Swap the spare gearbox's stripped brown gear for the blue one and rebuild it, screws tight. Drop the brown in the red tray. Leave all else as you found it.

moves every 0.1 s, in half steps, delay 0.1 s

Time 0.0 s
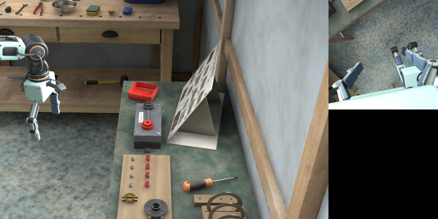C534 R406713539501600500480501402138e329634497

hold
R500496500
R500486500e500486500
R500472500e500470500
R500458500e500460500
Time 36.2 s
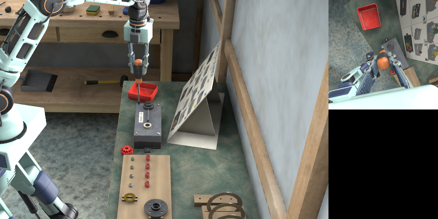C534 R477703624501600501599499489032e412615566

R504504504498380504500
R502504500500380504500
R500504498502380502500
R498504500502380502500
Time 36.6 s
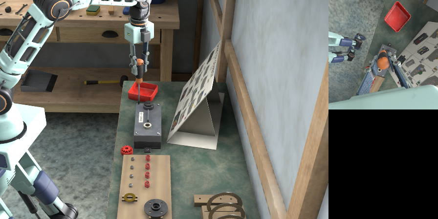C534 R478703624500600500571500571032e417617563

R500504502500388502500
R500504500500430502500
hold
R498504500500496500500
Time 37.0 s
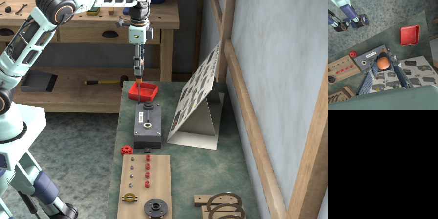C534 R478703624500600500513500599032e420618559

R498504500
hold
R500502498
R500496498
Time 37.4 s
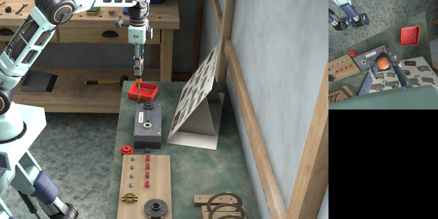C534 R477703624501600500513500599032e419618559

R502490502498508502500
R502490500498548502500
R500498498500590500500
R498500498500610498500
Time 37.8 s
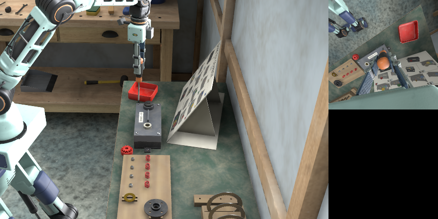C534 R478702624500600500537500593032e419618560

R500498500498612498500
R502498500498614500500
R502500496500614500500
R498500496500612498500
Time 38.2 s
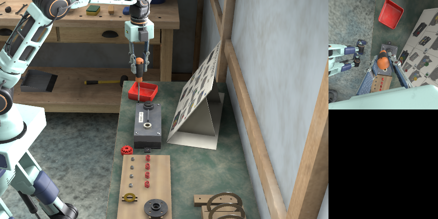C534 R478702624500600500594501534032e416617564

R496498498500614498500
R498498502498612500500
R500500500498614500500
R498500498500614500500
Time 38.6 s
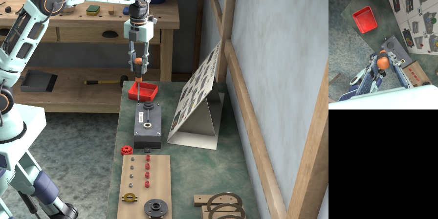C534 R477702624500600500587500451032e412615567

R496498498500614498500
R496498498500612498500
R498500502500614500500
R500500502500614500500
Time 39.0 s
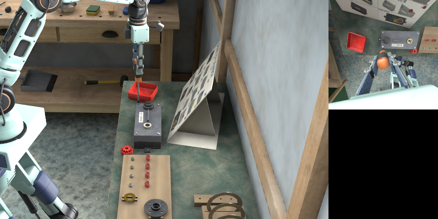C534 R477702624500600500521500402032e409614570

R502500504498614500500
R500500504498614500500
R498500500500614498500
R498500500500612498500
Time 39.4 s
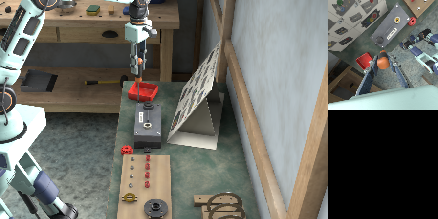C534 R477702624500600500439500421032e407614574

R502500500500612500500
R502502504498612500500
R502502504498608500500
R498500500500568498500
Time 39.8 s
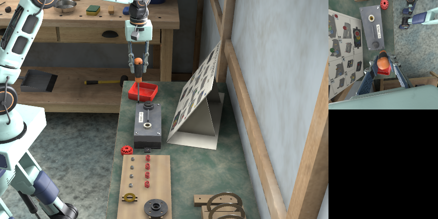C534 R477702625500600500400500493032e405614577

hold
hold
hold
R500506500
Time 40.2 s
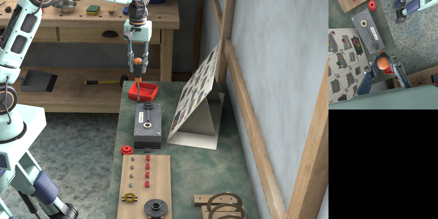C534 R477702624501600500401501512032e404614578

R504510500500498502500
R504508500500476502500
R498506500500450500500
R498506500500418500500
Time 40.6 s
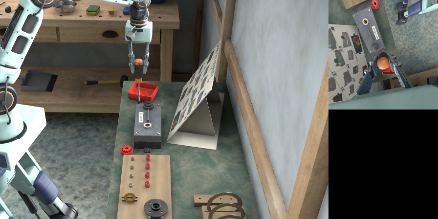C534 R477703624500600500400500500032e405615578

R498506498500392500500
R500506498500382502500
R500506498500380502500
R502506498500378502500
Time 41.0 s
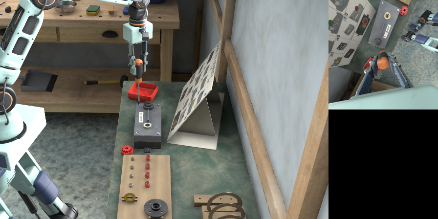C534 R477703624501600500429500429032e406614575

R502506498500380502500
R502506498500380502500
R500506498500378500500
R500506498500378500500
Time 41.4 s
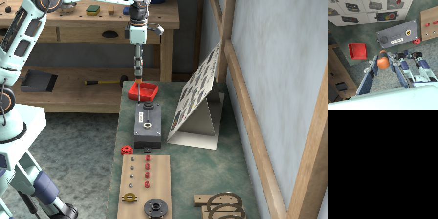C534 R477703624500600500511500401032e409614571

R502506498500378502500
R504506498500380502500
R504506500500380502500
R500506500500378500500
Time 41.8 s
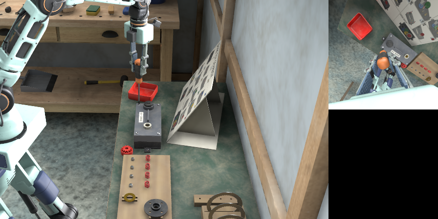C534 R477703624500600500584500446032e412615568

R500506500500378500500
R504506500500380502500
R504506500500378502500
R502506502500378502500
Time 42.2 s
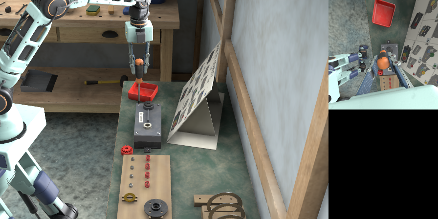C534 R478703624500600500594500533032e415616564

R500506502500380500500
R498506502500382500500
R498506502500388500500
R502498502500426502500
